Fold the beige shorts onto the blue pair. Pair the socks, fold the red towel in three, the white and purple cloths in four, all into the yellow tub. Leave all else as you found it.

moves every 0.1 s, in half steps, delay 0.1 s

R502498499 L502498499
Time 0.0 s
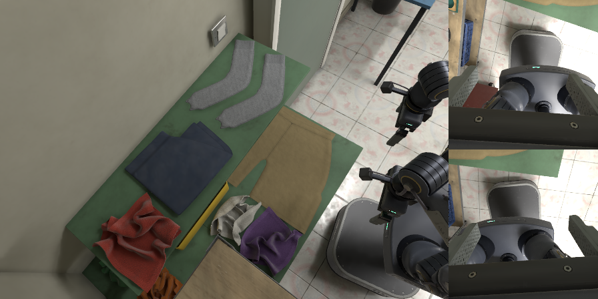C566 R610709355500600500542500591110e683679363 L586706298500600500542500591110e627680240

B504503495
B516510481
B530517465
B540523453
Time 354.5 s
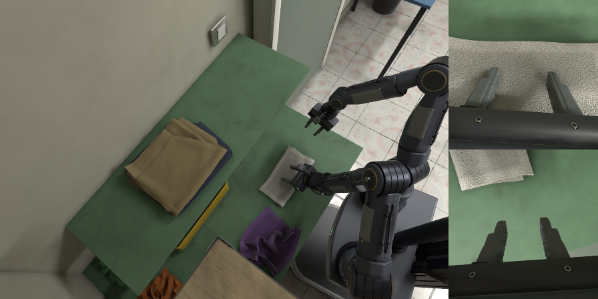C566 R566794398469595493432483571040e635682380 L540817357445571544563500578058e591701313

L501510497
L501508497
hold
hold
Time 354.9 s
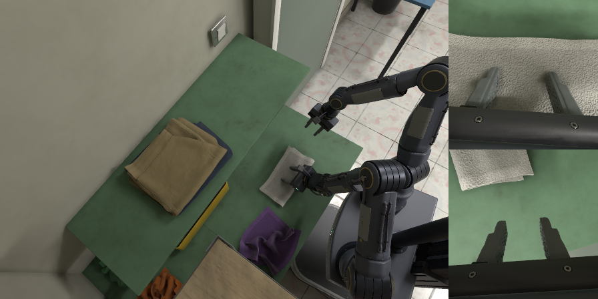C566 R567794398469595493432483571040e635682380 L539819357445571544563500578058e590703314

L501504497500500500492
hold
hold
hold
hold
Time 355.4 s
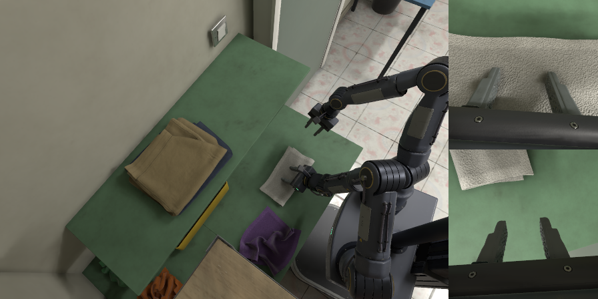C566 R567794398469595493432483571040e635682380 L540819357445570545563500578051e590703314

hold
L501502496499500498492
hold
hold
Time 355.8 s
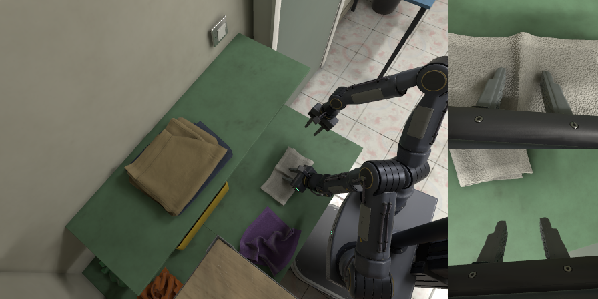C566 R566794398469595493432483571040e635682380 L540819357445570545563500578043e590703314

hold
L501504497498500501493
hold
hold
hold
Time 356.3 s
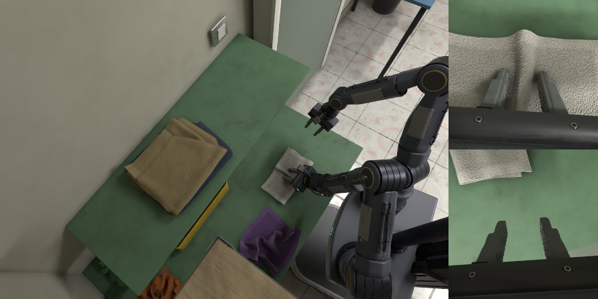C566 R567794398469595493432483571040e635682380 L540819357444570545563500578036e590703314

L501502496499500498492
hold
hold
hold
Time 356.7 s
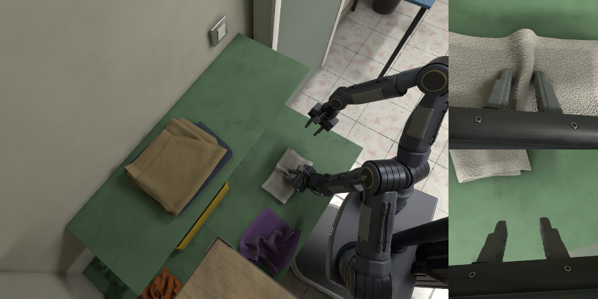C566 R566794398469595493432483571040e635682380 L540819357445570545563500578028e590703314

L501504496500500500492
hold
hold
hold
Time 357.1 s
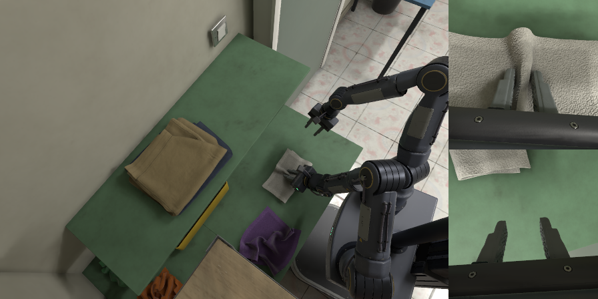C566 R567794398469595493432483571040e635682380 L540819357445570545563500578021e590703314

L501504496497500499492
hold
L501504497499500498493
L501504497499500498493
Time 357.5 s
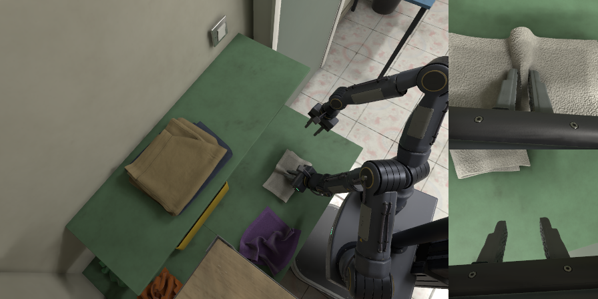C566 R567794398469595493432483571040e635682380 L539819357445570545563500578010e590703314

L501504496499500498495
L501504496499500498495
hold
hold
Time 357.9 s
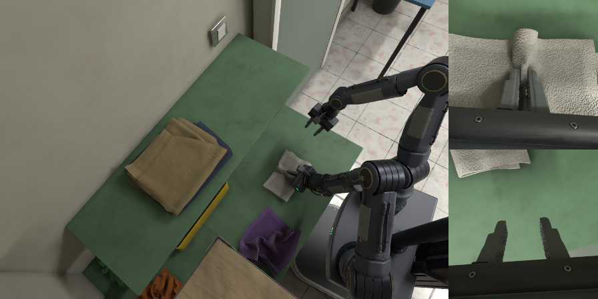C566 R566794398469595493432483571040e635682380 L540819357445570545563500578009e589703314

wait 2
Le492502502
Le470498499
Le448496496
Le439496493
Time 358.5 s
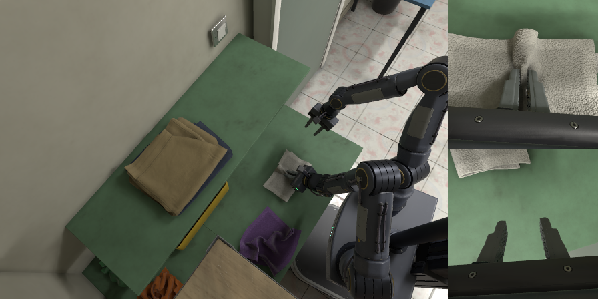C566 R567794398469595493432483571040e634682380 L540819357445570545563500578009e587702314

L501502496e447498492
L501498496e473496494
L501490497e496492493
L501480497e505484488
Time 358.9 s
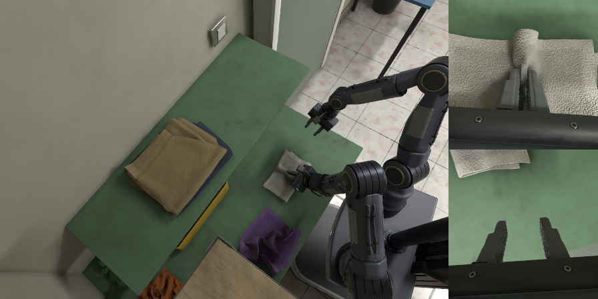C566 R566794398469595493432483571040e635682380 L540818357445571545563500578009e577701312

L501472497e509480482
L501466497e510476480
L501466497e512476479
L499464498e514476479
